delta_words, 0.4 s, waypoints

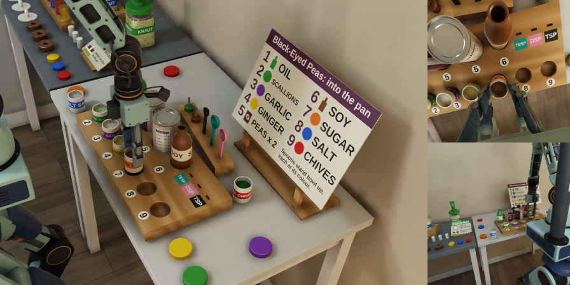R -157 857 942, 0 100 0, 50 0 -86, 45. Base. Camera 951, 3 65 76, 100 -5 0

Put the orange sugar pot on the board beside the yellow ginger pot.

R down 18 tipaway 0 close 4 B500500500
